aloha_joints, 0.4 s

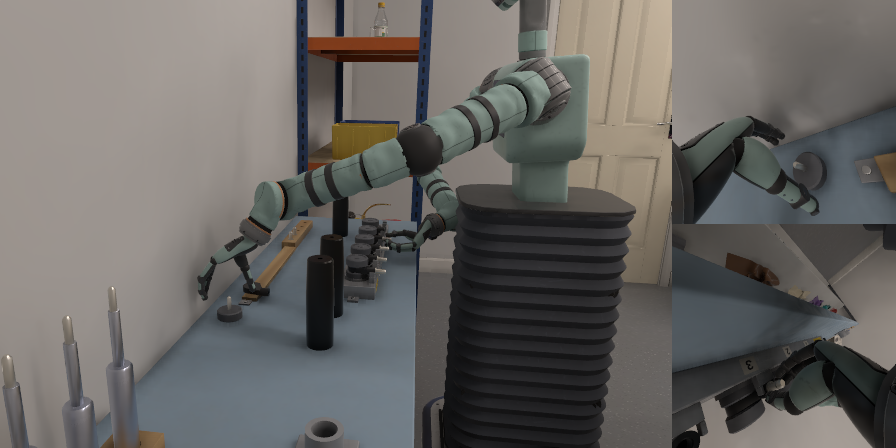R joints 49 28 -110 108 -26 -85 24, 346 -2 54, 100 4 1, -3 90 -43, 19, tips 13 24 104, 18 56 105, 4 56 106. L joints 58 48 -65 46 63 -50 70, 640 437 59, 0 0 -100, -87 -50 0, 81, tips 13 8 104, 18 -87 105, 3 -87 105. Torso joints 286. Base. Camera 285 1375 451, 14 -96 -25, -99 -15 1
[1.010, 0.846, -1.126, 0.808, 1.095, -0.874, 1.217, 1.00, 0.013, 0.008, 0.104, 0.018, -0.087, 0.105, 0.003, -0.087, 0.105, 0.848, 0.497, -1.921, 1.887, -0.457, -1.487, 0.422, 0.24, 0.013, 0.024, 0.104, 0.018, 0.056, 0.105, 0.004, 0.056, 0.106, 0.286, 0.000, 0.000, 0.000]

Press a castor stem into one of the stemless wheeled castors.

[1.009, 0.846, -1.126, 0.809, 1.095, -0.874, 1.217, 0.99, 0.013, 0.008, 0.104, 0.018, -0.086, 0.105, 0.003, -0.087, 0.105, 0.830, 0.495, -1.924, 1.899, -0.463, -1.504, 0.412, 0.27, 0.013, 0.023, 0.104, 0.018, 0.057, 0.105, 0.004, 0.057, 0.106, 0.286, 0.000, 0.000, 0.000]
